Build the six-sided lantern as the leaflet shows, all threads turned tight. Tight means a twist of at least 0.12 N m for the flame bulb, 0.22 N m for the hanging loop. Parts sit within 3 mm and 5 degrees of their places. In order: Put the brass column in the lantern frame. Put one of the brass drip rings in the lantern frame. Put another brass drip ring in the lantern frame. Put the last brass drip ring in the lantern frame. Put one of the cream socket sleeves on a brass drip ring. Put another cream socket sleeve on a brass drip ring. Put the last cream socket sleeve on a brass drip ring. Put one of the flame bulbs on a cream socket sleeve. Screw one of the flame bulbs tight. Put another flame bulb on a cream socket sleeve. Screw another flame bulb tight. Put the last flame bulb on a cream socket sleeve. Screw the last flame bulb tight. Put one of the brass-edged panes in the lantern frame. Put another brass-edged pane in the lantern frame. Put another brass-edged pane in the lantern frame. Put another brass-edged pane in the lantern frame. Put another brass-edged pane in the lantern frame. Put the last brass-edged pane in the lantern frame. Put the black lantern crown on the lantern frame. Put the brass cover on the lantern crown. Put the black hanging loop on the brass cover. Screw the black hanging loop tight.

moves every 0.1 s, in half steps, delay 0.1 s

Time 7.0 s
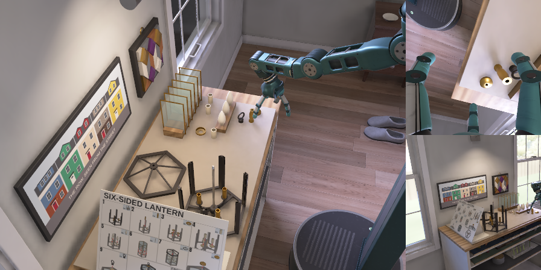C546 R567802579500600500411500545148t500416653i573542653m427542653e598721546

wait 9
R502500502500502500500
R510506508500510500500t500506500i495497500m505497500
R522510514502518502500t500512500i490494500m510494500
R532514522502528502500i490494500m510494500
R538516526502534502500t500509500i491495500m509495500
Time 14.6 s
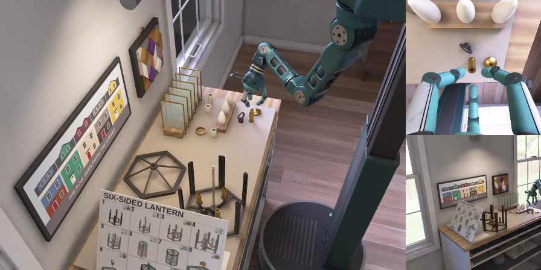C546 R548796582501600501576499565036t500474653i523513652m477513653e595748537

R500528498
R502518500500500500500
R500506500
hold
hold
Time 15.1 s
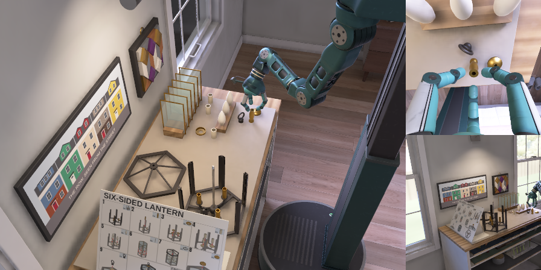C546 R548801582500600500579500562036t500474653i523513652m477513653e596748536

R500524502
R502546502
R502546502
R500534502
R500524500
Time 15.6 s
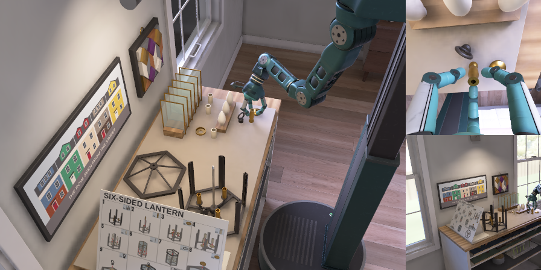C546 R548810582500600500578500562036t500474653i523513652m477513653e595748536

R500518498
R500510498
hold
R500500500
hold
Rt500504500i498499500m503498500
Rt500506500i496498500m505497500
Rt500506500
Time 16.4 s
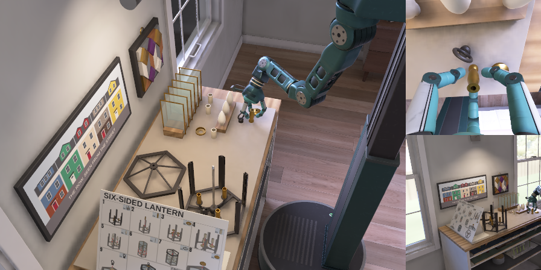C546 R548812582500600500578500562031t500477653i522512652m479512653e596748536

Rt500506500i496498500m505497500
Rt500506500i496498500m505497500
Rt500506500i496498500m505497500
Ri496497500m505497499
Rt500502499i499499500m503499499
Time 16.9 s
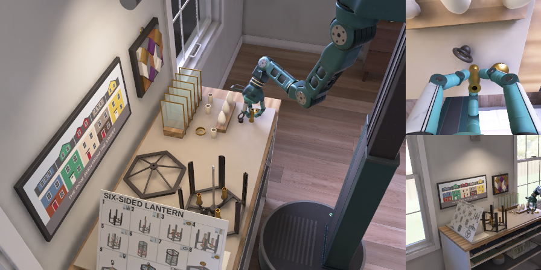C546 R548812582500600500578500562019t500484653i517510653m484509654e596748536

Rt500506497i494496497m507496496
Rt500510495i489493494m513493493
R500496500t500512494i485492492m515491491
R500472500
R498444498
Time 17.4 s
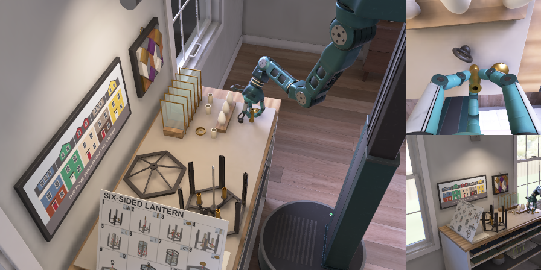C546 R548812582500600500578500562017t500486652i516509652m485508653e596748536

R492420488
R484410472498500498500t500510495
R474416448498498496500
R462428428500496496500
R457440416500494496500
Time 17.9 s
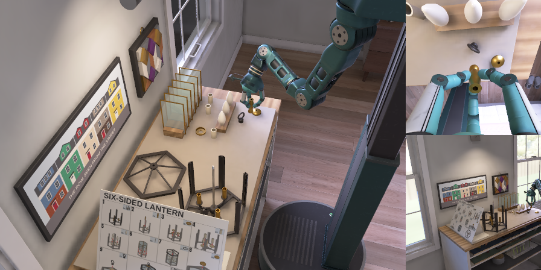C546 R544790574501600500578499563017t500486652i516509652m485508652e594748532

R455448412498492496500
R455452410498492498500
R455454410498492500500
R455456410500490500500
R455456408500490500500
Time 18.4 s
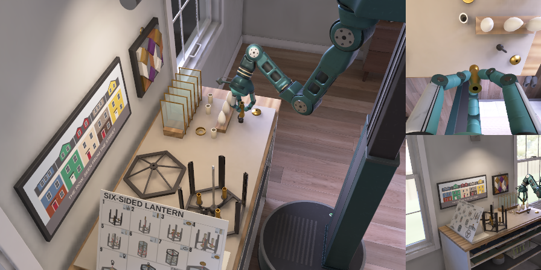C546 R531777550504600500573497568017t500486652i516509652m485508652e589748527

R457456406498492500500
R459456406498492500500
R461458406500492500500
R463458406500494502500
R465458404498494502500
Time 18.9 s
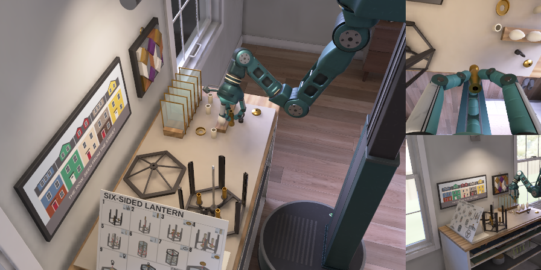C546 R519765525504600501567496574017t500486652i516509652m485508652e578746521

R467456402498494500500
R469458402500494500500
R471458402500496502500
R473458402500496502500i485492492m514493493
R477456400498496500500
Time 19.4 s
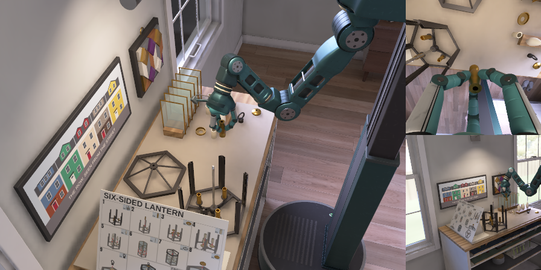C546 R510754498503600501564497577017t500486652i516509652m485508652e566740511

R479454400498496502500i485492492m514493492
R481452402i486492492m515493492
R485454404500496502500m515493492
R489454406498496504500m515493492
R495462418m515493492
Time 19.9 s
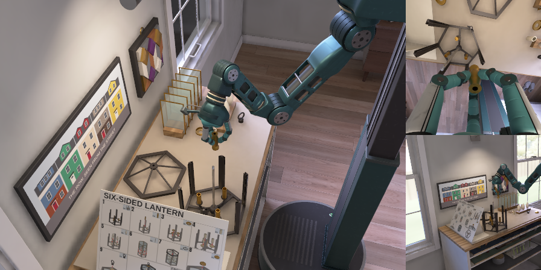C546 R504741471502600501561498579016t500486652i516509652m485508652e556731496

R498472436498498502500m515493492
R498486454498498502500m515493492
R500496468m515493492
R500500484i486493492m515493492
Ri486493492m515493492
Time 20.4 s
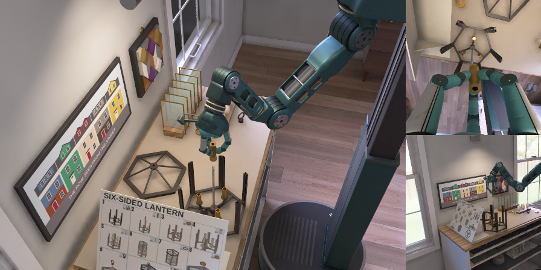C546 R503737457500600500560500580016t500486652i516509652m485508652e554727489

Ri486493492m515493492
Ri485493492m515493492
Ri485493492m515493492
Ri486493492m515493492
R500508500i486493493m515493493
R500526500498500502500i486493493m515493493
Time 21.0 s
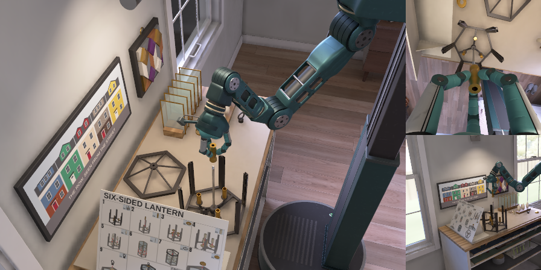C546 R503737457500600500560500580016t500486652i516509652m485508652e554728489

R500536498i485493492m515493492
R500530500i486493492m515493492
R500520500i486493492m515493492
R502514500i486493493m515493492
R502510500i486493493m515493492
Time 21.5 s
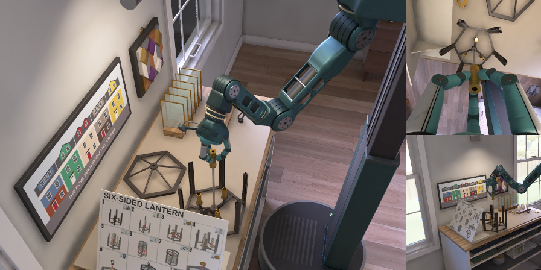C546 R503744457499600499560501580016t500486652i516509651m485508653e558731491

R500504500i486493493m515493492
Ri485493493m515493492
Ri485493493m515493492
Ri485493493m515493492
R500508500t500508496i488494494m513495493
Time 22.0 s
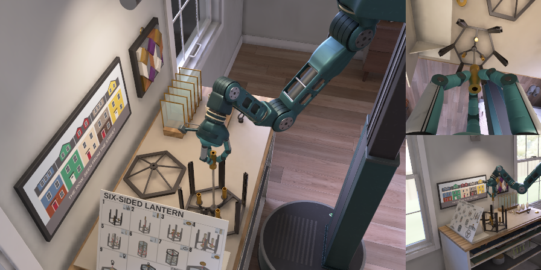C546 R503745457499600499560501580017t500486652i516509652m485508653e558732491

R500524500500500498500t500506497i489495495m511496495
R500544502i491496496m510497496
R500558502498498498500t500505498i491497496m509497496
R500558502492500496500i492497496m509497496
R498544502482500492500t500504498i492497497m508497496
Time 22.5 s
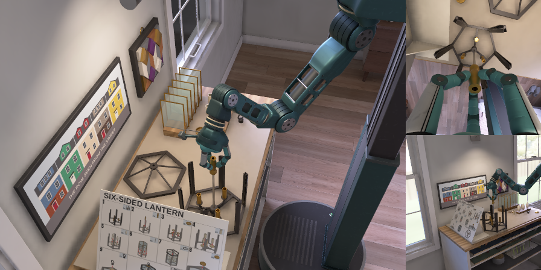C546 R503756457502600497560502580017t500485652i516509652m485509653e563736494

R498532504476500490500i493497497m508498496
R498528504474500490500i493497497m508498496
R500530504474500488500t500502499i495498498m506499498
R500532504474500488500i495499499m506498498
R500532502474500488500t500503499i496499499m506498498
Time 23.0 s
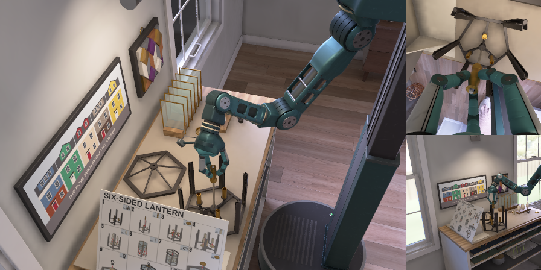C546 R502764457511597476560513579018t500484653i516509651m484509653e565739501

R500532502474500488500i496499499m507498497
R498536502476500490500i495499499m507497497
R500546502480500492500i495499499m508497497
R502556500488500494500t500504498i494498498m508497496
R502570498i495499498m508497496
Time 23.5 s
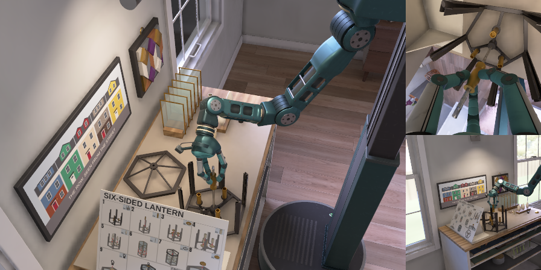C546 R502774458519588457562523575020t500484653i517510652m484509654e566740506

R502580496i494498498m508497496
R502582496t500505498i493498498m509497496
R502574498i493498498m509497496
R502562498498500500500i493498499m509497496
R502548498i493498498m509497495
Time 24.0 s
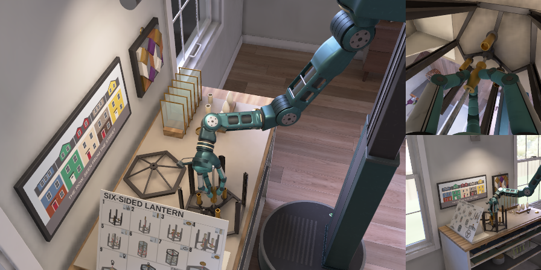C546 R502794458520588456562523575020t500484653i517510651m484509654e567740506

R502534498i493498498m509497495
R502524498i493498498m509497496
R502518498i493498498m509497496
R502512498i493498498m509497496
Ri493498498m509497496
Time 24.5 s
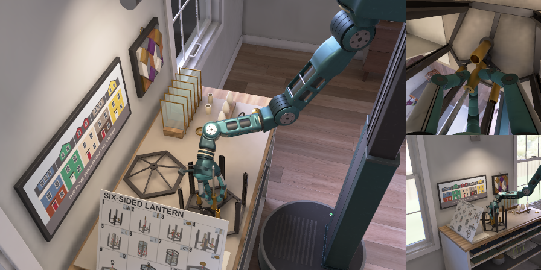C546 R502802458519588456562524575020t500484653i517510652m484509653e565740506

Ri493498498m509497496
Ri493498498m509497496
Ri493498498m509497496
Rt500502499i497499499m505498498
Rt500501500i499500500m501500500
Rt500499500i501500500m499501500
Rt500498500i502501500m498501500
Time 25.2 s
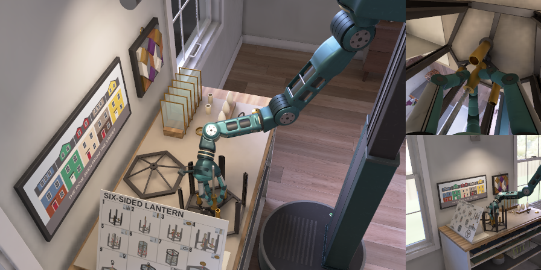C546 R502802457519588456562524575021t500484653i518510652m483510654e565740506

Rt500497499i502501500m498501499
Rt500497500i503502500m497501500
Rt500494500i505503501m497502500
Ri506503501m498501500
Ri503502501
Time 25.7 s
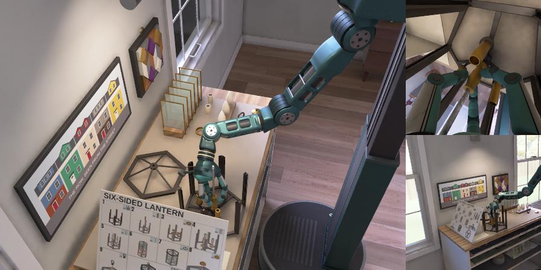C546 R503802457520587456562524575033t500477653i524514652m480512653e565740506

Ri499500500
R500486500i497498500
R498462500
R498434500
R500412500
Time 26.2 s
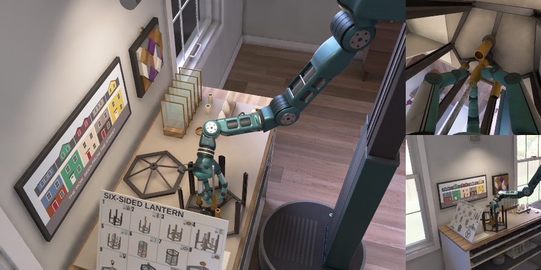C546 R502795457519588456562524575032t500476653i522512653m479512653e567740506

R502398500502500500500
R500394500
R500406500510500504500
R502426498522498510500
R502442496530498514500
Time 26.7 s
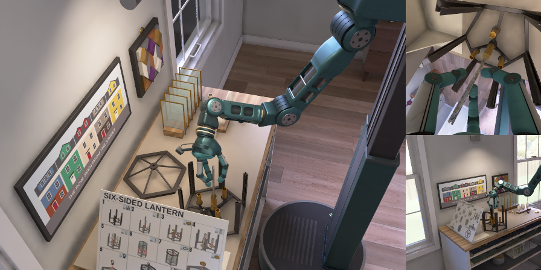C546 R502770458516592463561520577031t500476653i521512652m479512653e566740504

R502454496534500514500
R502458496534500514500
R502458496532500514500
R502452496530500514500
R500440498524500510500
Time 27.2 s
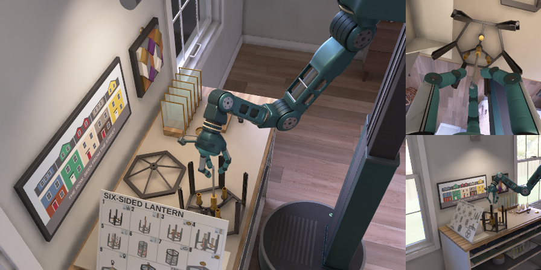C546 R503757457503600493560504580031t500476653i521512652m479512653e563736495

R500448498516500506500
R500474500
R502494500
hold
R500502500500500500500
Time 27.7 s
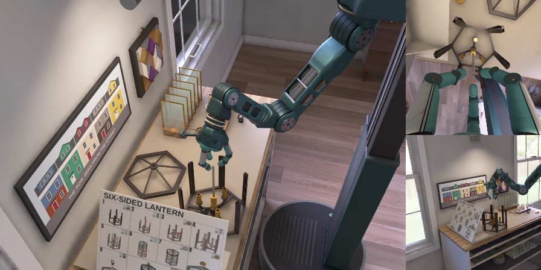C546 R503750457500600500560500580031t500476653i521512652m479512653e561734492

R496496510t500495500i504502500m496503500
R488484530498500498500t500489500i509505500m491505500
R478478556498500494500t500488500i510506500m490506500
R472482578498500492500
R473490594500500492500
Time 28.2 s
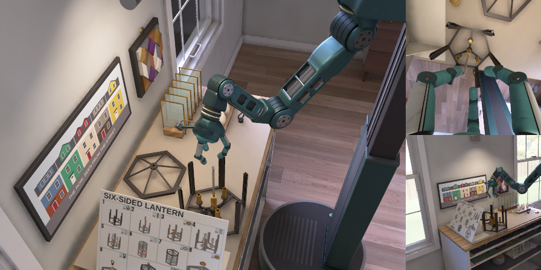C546 R499747468504600499560499580053t500464653i530517653m470517653e556732497

R477498600502500494500
R479504600502500494500
R483508600502500494500
R485510600502502496500
R487512598502502496500
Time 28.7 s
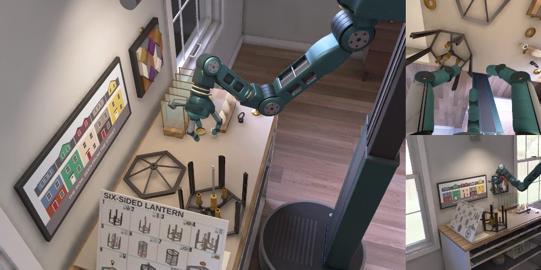C546 R495748495509600500560495580056t500463653i532518653m469518653e552730511

R489512596
R491512588502502500500
R496508564
R498504528
R500500504500500500500
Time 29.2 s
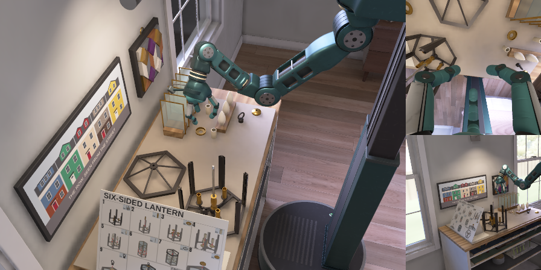C546 R493751515510600500561494579056t500463653i532518653m469518653e552730521

hold
hold
hold
hold
R500510500e500508500
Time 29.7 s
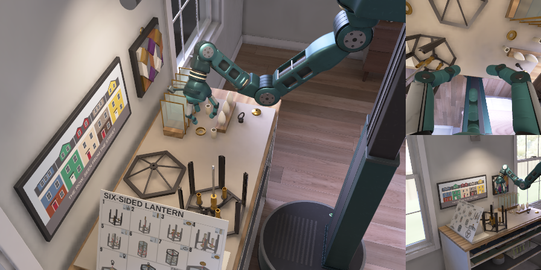C546 R493751514510600500561494579056t500463653i532518653m469518653e552730521

R500524500e500524500
R500540500e500538500
R500550500e502546500
R500552500e502546500
R500548500e502544500
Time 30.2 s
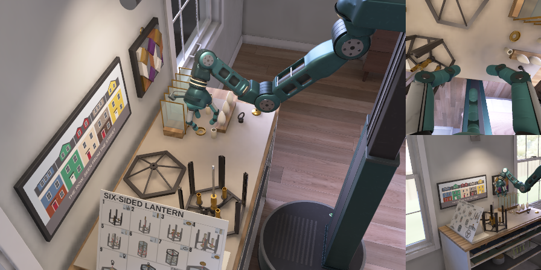C546 R493761514510600500561494579056t500463653i532518653m469518653e553740521

R500540500e500540500
R500536500e498538500
R500530500e496536500
R500518500e494526500
hold
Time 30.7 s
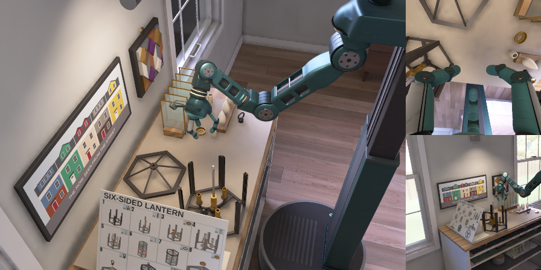C546 R493770514510600500561494579056t500463653i532518653m469518653e552749521

hold
hold
hold
R496504524
R492506550500502500500
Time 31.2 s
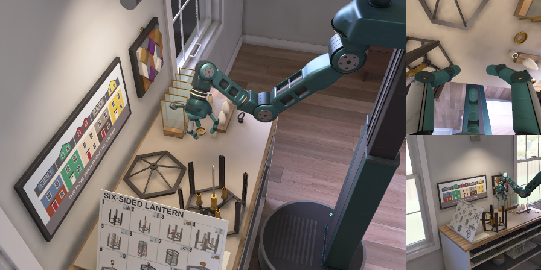C546 R493771518510600500561494579056t500463653i532518653m469518653e552749522

R492510576498502500500
R491512592
R493514600498502502500
R495514600500502506500
R497516598502504506500
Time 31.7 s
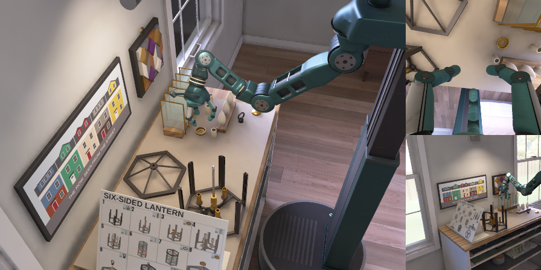C546 R491774540508600499562496578056t500463653i532518653m469518653e552747534

R497522596504504506500
R495532592502502508500
R493542586502500510500
R492562564500498508500
R492580538500498506500
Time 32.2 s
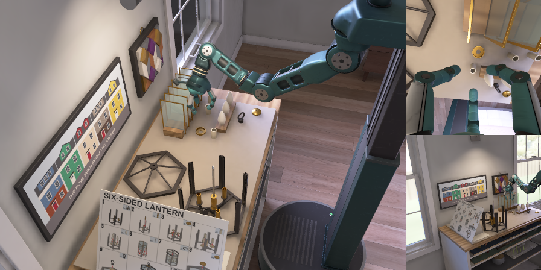C546 R490784563501600500563499577056t500463653i532518653m469518653e555745545

R494592516
R498590502
R500576498
R500560498
R500542500
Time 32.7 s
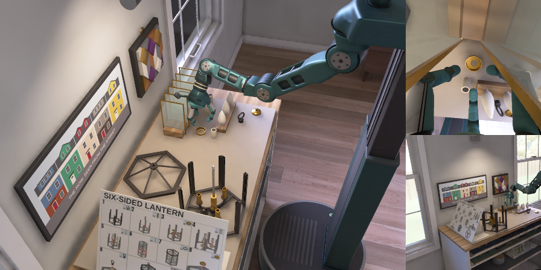C546 R490806565500600500563500578056t500463653i532518653m469518653e557746545

R502530500
R500516500
hold
hold
hold
R500524500500498500500
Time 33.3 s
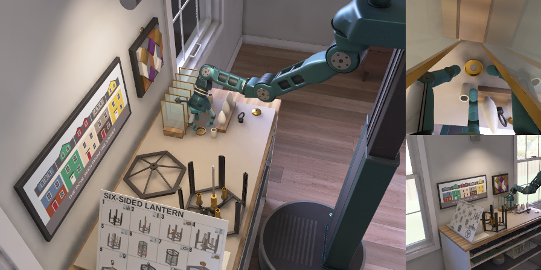C546 R490810565500600500563500578056t500463653i532518653m469518653e557746545

R500546500
R500546500
R498532500
R500524500
R500516500
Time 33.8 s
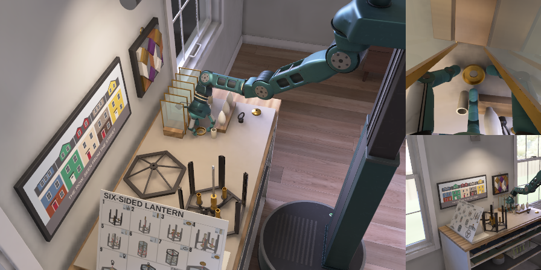C546 R490819565500600500562500578056t500463653i532518653m469518653e555743546

R500508500
hold
hold
Rt500506500i495497500m505497500
hold
Rt500506500
